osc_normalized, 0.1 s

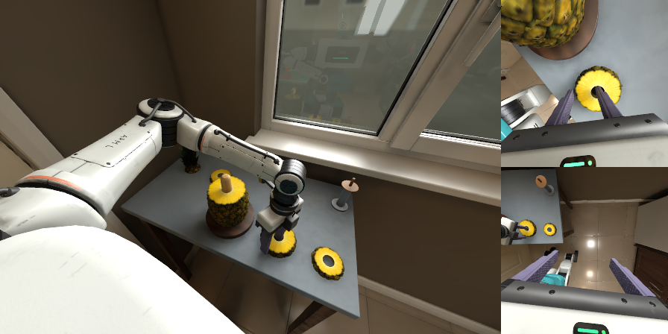R 402 -282 413, 0 0 -100, 0 -100 0, 128. L 381 121 19, -10 3 -99, 95 -28 -11, 54. Base. Head 33 40. Camera 142 46 524, 65 41 -64, 54 -84 0

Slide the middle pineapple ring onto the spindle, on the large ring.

[0.000, 0.000, 0.000, 0.000, 0.000, 0.000, -1.00, 0.000, 0.000, 0.000, 0.000, 0.000, 0.000, 0.21, 0.000, 0.000, 0.000, 0.000, 0.000]
